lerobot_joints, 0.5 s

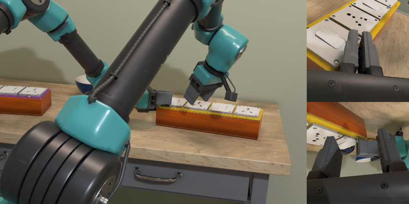R joints -10 48 80 11 45 -72, 723 -93 134, 10 48 -87, -96 27 4, 52. L joints 2 58 86 117 50 20, 763 26 97, 68 -73 -8, -73 -68 2, 5. Camera -400 -595 506, 82 48 -31, 51 -86 3
{"right_j1.pos": -10.3, "right_j2.pos": 48.0, "right_j3.pos": 80.2, "right_j4.pos": 11.2, "right_j5.pos": 44.9, "right_j6.pos": -71.5, "right_grip.pos": 55, "left_j1.pos": 2.0, "left_j2.pos": 58.5, "left_j3.pos": 86.4, "left_j4.pos": 116.8, "left_j5.pos": 50.0, "left_j6.pos": 19.8, "left_grip.pos": 5}

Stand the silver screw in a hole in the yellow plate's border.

{"right_j1.pos": -10.3, "right_j2.pos": 48.0, "right_j3.pos": 80.2, "right_j4.pos": 11.2, "right_j5.pos": 45.0, "right_j6.pos": -71.5, "right_grip.pos": 55, "left_j1.pos": 2.1, "left_j2.pos": 58.8, "left_j3.pos": 86.3, "left_j4.pos": 116.8, "left_j5.pos": 50.2, "left_j6.pos": 19.7, "left_grip.pos": 0}
